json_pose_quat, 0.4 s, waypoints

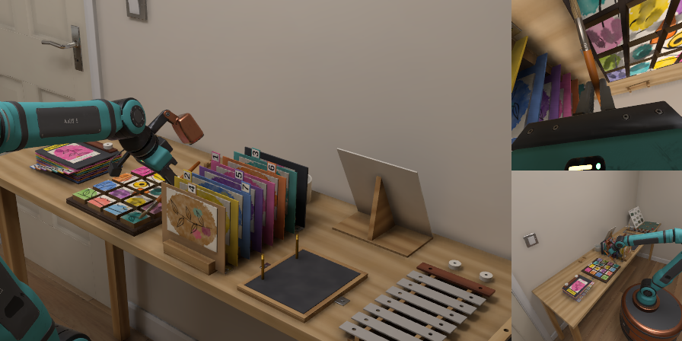R 461 -33 93, 53 -19 -83, 34 94 0, 12. Camera -798 -1003 817, 79 47 -40, 51 -86 0
{"arm": {"position": [0.461, -0.033, 0.093], "rotation": [0.288, 0.168, 0.942, -0.050], "gripper": 0.012}}

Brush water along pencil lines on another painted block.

{"arm": {"position": [0.454, -0.018, 0.091], "rotation": [0.284, 0.168, 0.943, -0.048], "gripper": 0.000}}
